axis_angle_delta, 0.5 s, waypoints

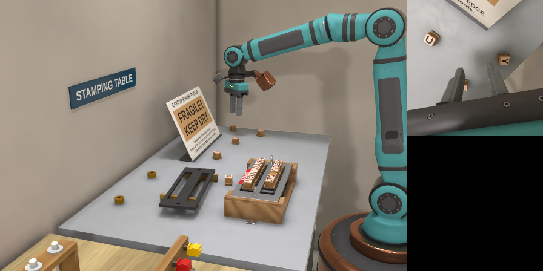R 606 -289 105, 1 1 -100, 48 -87 -1, 37. Camera 715 1428 527, 1 -96 -29, -100 -1 -1

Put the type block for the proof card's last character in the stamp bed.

position: 0.6 -7.3 -4.1; rotation: -0.05 0.03 -1.00 12.2
